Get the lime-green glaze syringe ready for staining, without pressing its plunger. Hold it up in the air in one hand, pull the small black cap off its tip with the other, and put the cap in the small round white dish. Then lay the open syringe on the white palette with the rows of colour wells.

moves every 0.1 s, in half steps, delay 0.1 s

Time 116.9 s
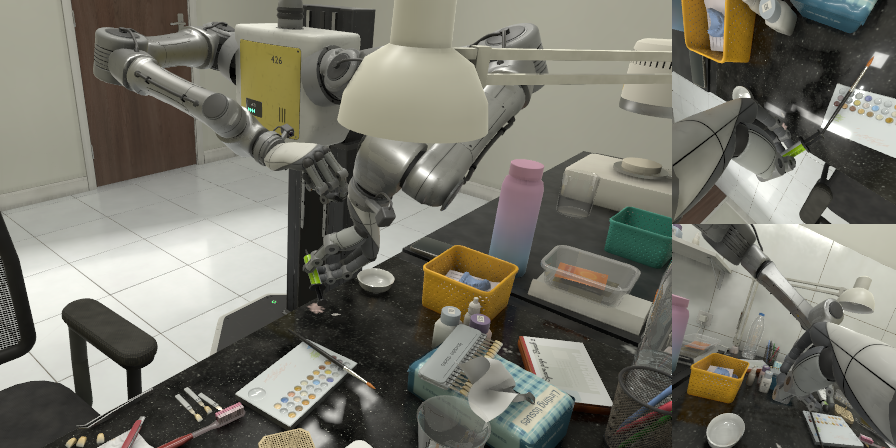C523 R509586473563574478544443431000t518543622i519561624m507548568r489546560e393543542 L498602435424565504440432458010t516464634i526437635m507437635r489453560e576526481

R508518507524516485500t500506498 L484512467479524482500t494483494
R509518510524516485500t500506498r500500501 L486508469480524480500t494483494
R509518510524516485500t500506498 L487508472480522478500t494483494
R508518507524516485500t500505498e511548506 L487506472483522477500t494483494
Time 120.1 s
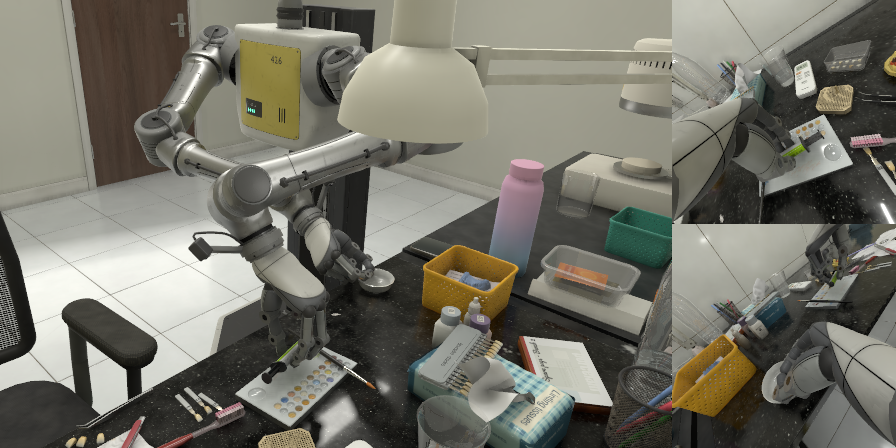C523 R526624476586550492484512402000t518543623i519561624m507548569r489546561e411580545 L491619408498600496411500547010t516464634i526437635m507437635r489453560e542542461

Rt499505497 Lt494483494
Rt499505497 Lt494483494
Rt499506497 Lt494483494
Rt499506498 Lt494483494
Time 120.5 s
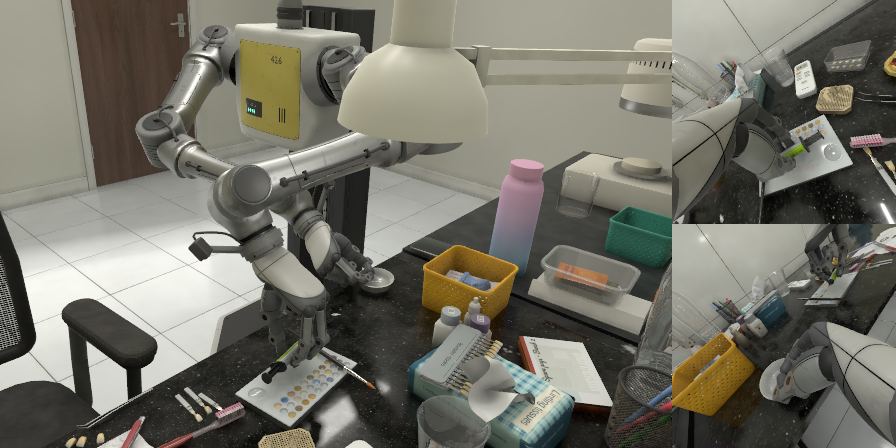C523 R526625476586550492484512402000t518543622i519561624m507548569r489546561e412580546 L491619408498600496411500547010t516464634i526437635m507437635r489453560e542542461

Rt499504499i500497499 Lt494483494
Rt500501500i500499500 Lt494483494
Rt500499500i500501500 Lt494483494
Lt494483494
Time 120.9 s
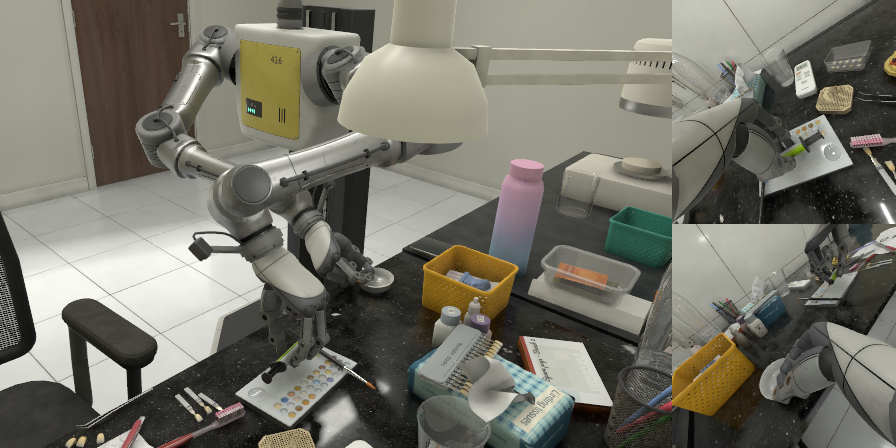C523 R526625476586550492484512402000t518543623i519561624m507548569r489546561e412580546 L491619408498600496411500547010t516464634i526437635m507437635r489453560e542542461

Rt500498500i500502500 Lt494483494
Ri500502500 Lt494483494
Rt499496500i499504500 Lt494483494
Rt499495500i499504500m500499504r500499504 Lt494483494
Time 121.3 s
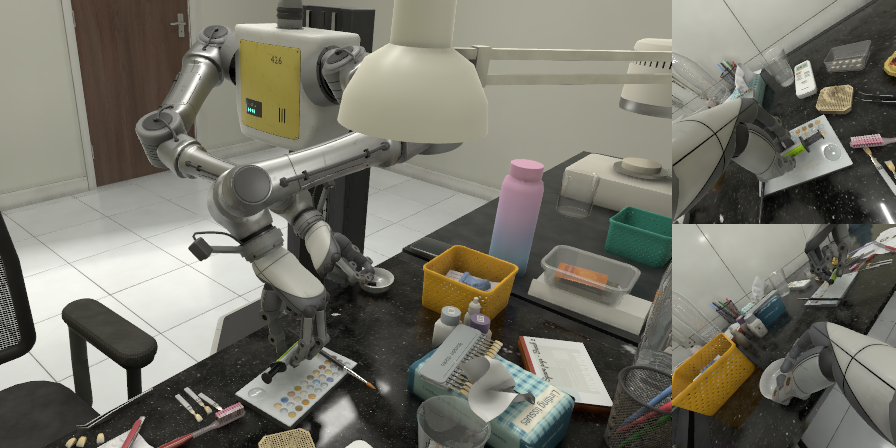C523 R526625476586550492484512402000t518541623i519563624m507548569r489546561e412580546 L491619408498600496411500547010t516464634i526437635m507437635r489453560e542542461

Rt499495500i499504500m500500506r500499506 Lt494483494
Rm499500506r500499506 Lt494483494
Ri500502500m499500506r500499505 L499498502t494483494
Rt500498500m499499505r500498504 L499504502t494483494
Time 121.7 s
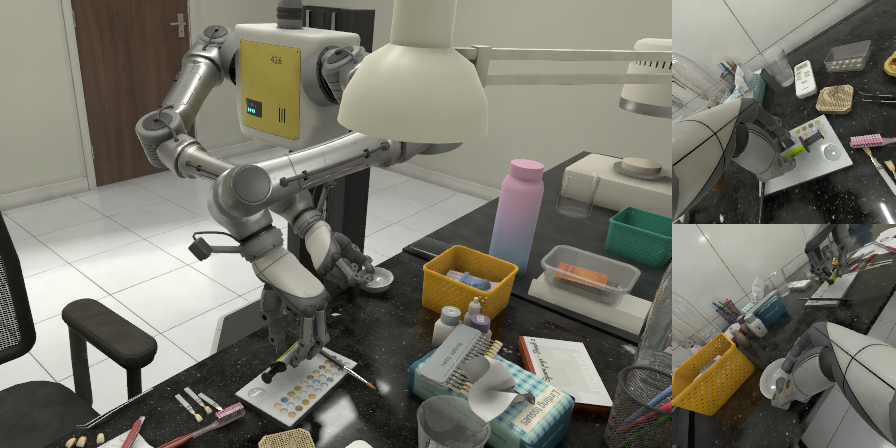C523 R526624476586550492484512402005t517536623i518567624m507548574r489545567e412580546 L491619408498600496411500547010t516464634i526437635m507437635r489453560e542542461

Rm500499504 L499510502t494483494
Rt500500499i500499500m500500502r500499502 L500514500t494483494
Ri500498500m500500502 L500514500t494483494
Ri499499500 L499514502t494483494
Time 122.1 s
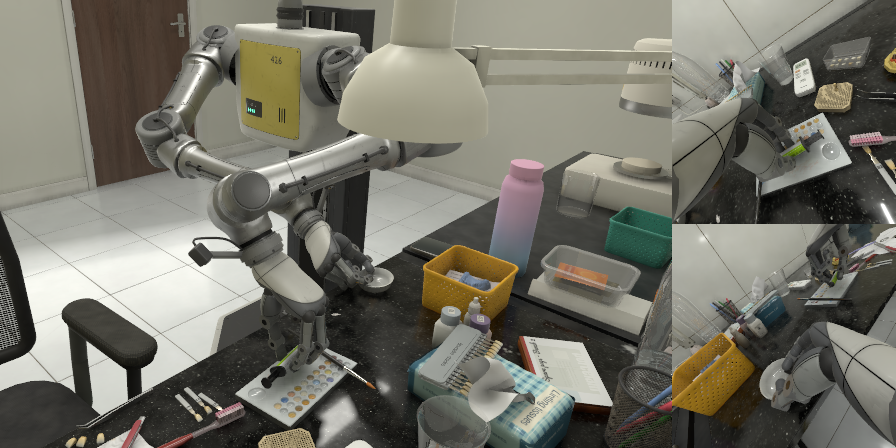C523 R526624476586550492484512402006t517535622i519567624m507547579r489543571e412580546 L491622408498600496411500546010t516464634i526437635m507437635r489453560e541544461

Rt500501500i500498499 L499512502t494483494
Rt500500501i500499500 L499510502t494483494
L499506502t494483494
Lt494483494
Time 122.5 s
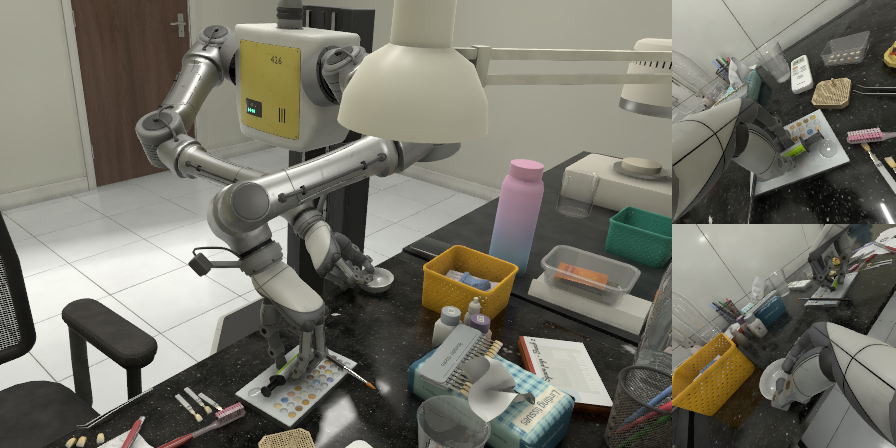C523 R526624476586550492484512402005t517536622i519566624m507547580r489543571e412580546 L491625408498600496411500547010t516463634i526437635m507437635r489453560e540545461

L499500502500502500500t494484494
Lt494484494
Lt494484494
R499494504 Lt496489497i499505498m500505498
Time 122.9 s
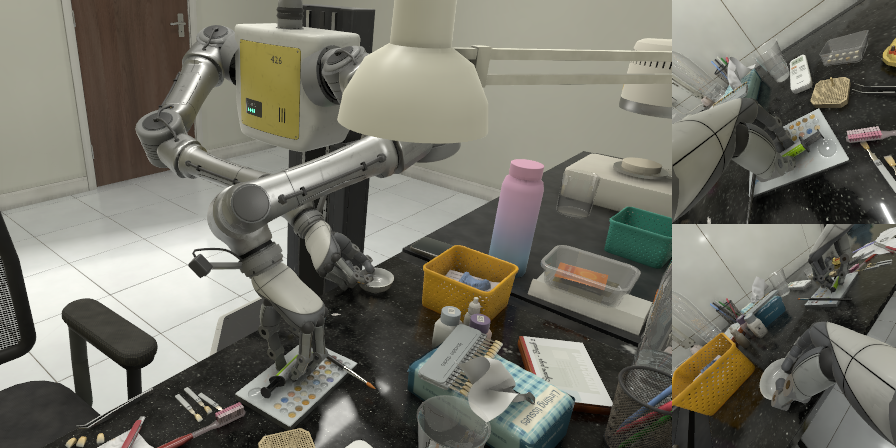C523 R526624476586550492484512402005t517536623i519566624m507547580r489543571e412580546 L491625408498600496412500547010t516464634i526437635m507437635r489453560e540545461

R499478504 Lt499497500i500501500m500501500
R494460504 Lt500501500i500499500m500499500
R485446507
R475438510 Lt500501500i500499500m500499500
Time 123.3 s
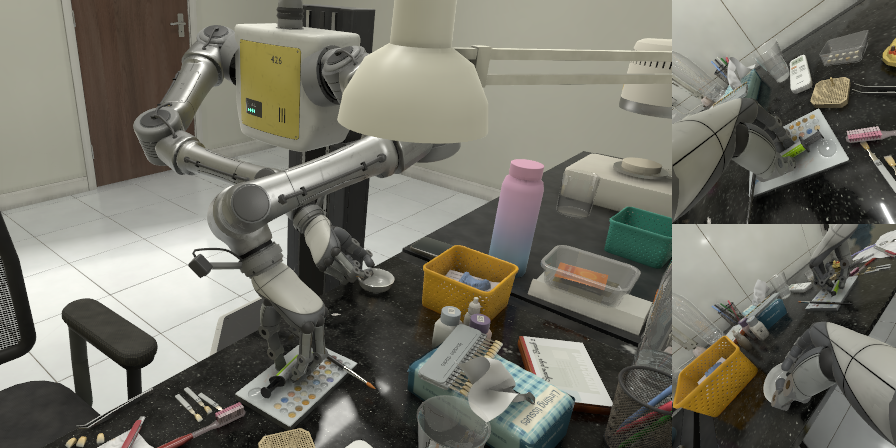C523 R525619476586550492484512402005t517536623i519566624m507547580r489543571e408576545 L491625408498600496412500547013t516465634i526436636m507436636r489453560e540545461

R468436512 Lt500501500i500499500m500499500
R464440512e458440491 L501494504t499503500i500496500m500496500
R465448513e461432490 L501480504t499507500i500492500m500491500r500502504
R474458512 L501462503t499506500i500493500r500501506
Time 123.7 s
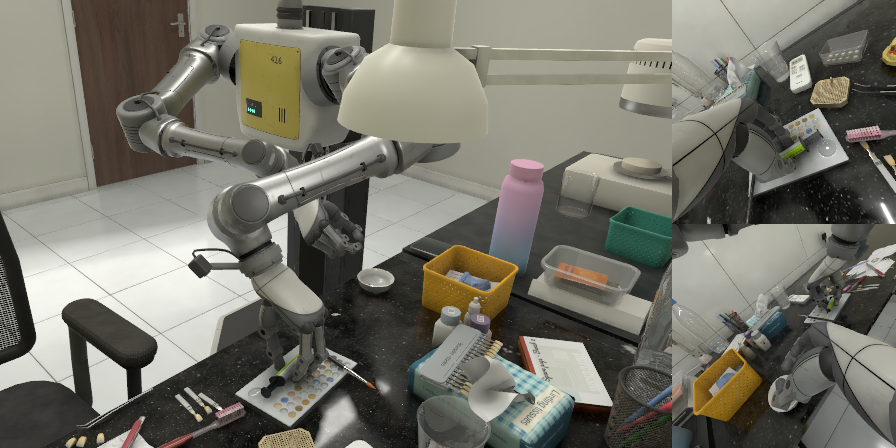C523 R517606478586550491483512402005t517536623i519566624m507547580r489543571e399566543 L491625408498600497412500547018t516467634i526433636m507433635r489453560e541544461

R486476508 L501444503t500503500m500496500r500501506
L499432504i499499500r500501506
L499426502t500499500r500501505
L499428502r500501504
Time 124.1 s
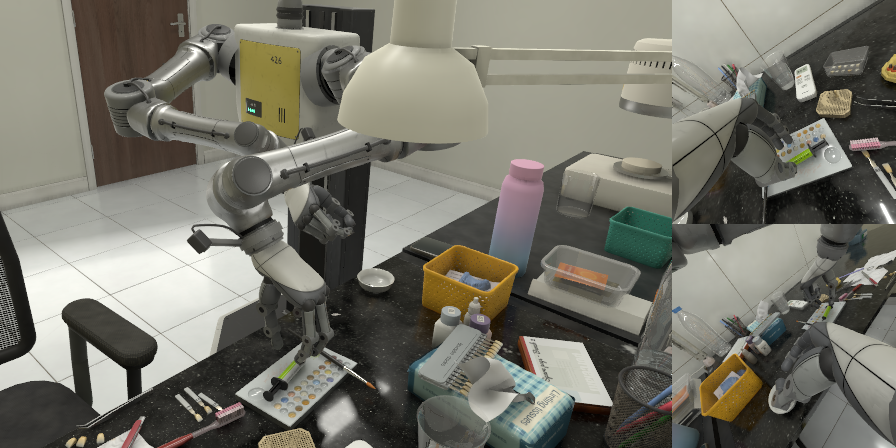C523 R515602479586550492484512402005t517536623i519566624m507547580r489543571e397563543 L491614408498600496412500547028t515472634i526428636m507427635r489455567e543540461

L501436503r500501502
L499448502
L499472504
hold
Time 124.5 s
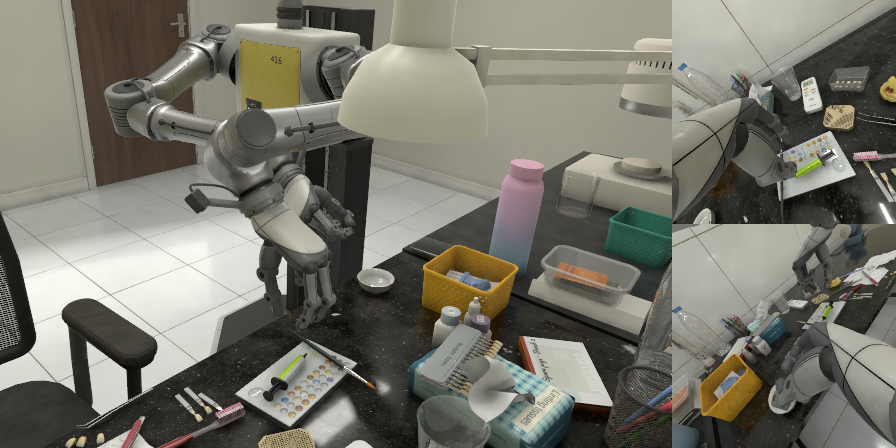C523 R515602479586550492484512402005t517536623i519566624m507547580r489543571e397563543 L491600408498600496412500547027t515471634i525428636m507428635r489457571e544533462

hold
hold
hold
hold
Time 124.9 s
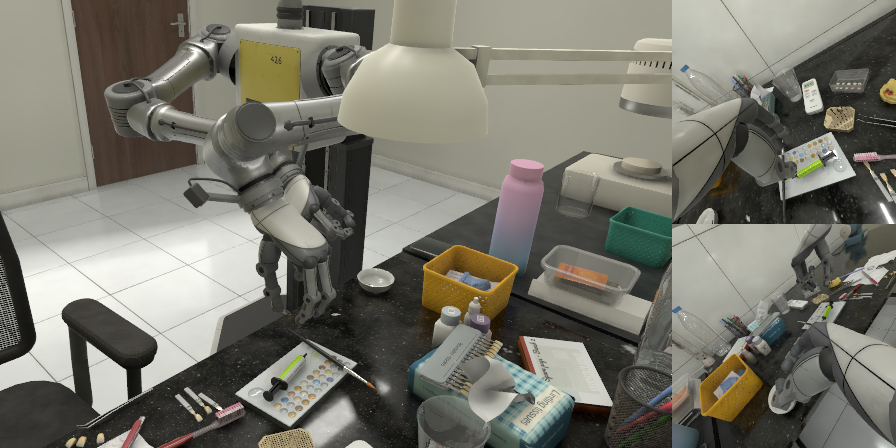C523 R515602479586550492484512402005t517536623i519566624m507547580r489543571e397563543 L491600408498600497412500547027t515471634i525428636m507428635r489457571e544533462

hold
hold
hold
hold
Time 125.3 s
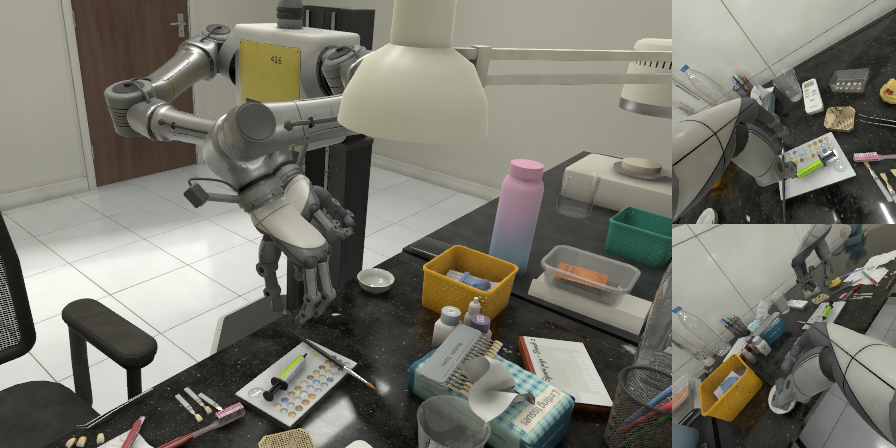C523 R515602479586550492484512402005t517536623i519566624m507547580r489543571e397563543 L491600408498600497412500547027t515471634i525428636m507428635r489457571e544533462

done
